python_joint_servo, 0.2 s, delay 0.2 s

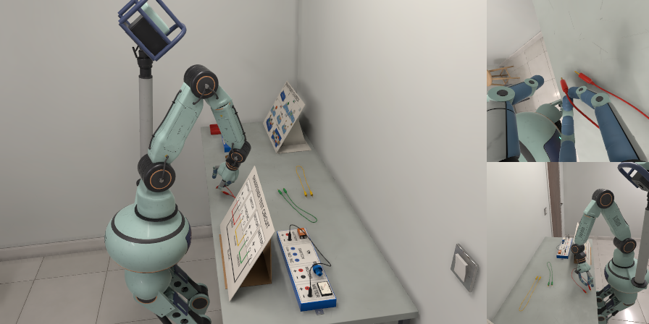R joints -18 19 135 48 40 28, 222 215 64, -32 43 -84, 51 -67 -54, 29, tips 0 -50 147, 8 4 147, -7 4 147. Torso joints 279. Base. Camera 150 -1453 1054, 9 88 -47, 99 -13 -4
arm.servo_j([-0.318, 0.339, 2.363, 0.835, 0.695, 0.489])
arm.gripper.move(0.029)
arm.move_thumb(0.000, -0.050, 0.147)
arm.move_index(0.008, 0.004, 0.147)
arm.move_middle(-0.007, 0.004, 0.147)
torso.move(0.279)
base.move(0.000, 0.000, 0.000)

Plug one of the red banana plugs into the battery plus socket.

arm.servo_j([-0.269, 0.380, 2.346, 0.897, 0.795, 0.388])
arm.move_index(0.007, 0.005, 0.147)
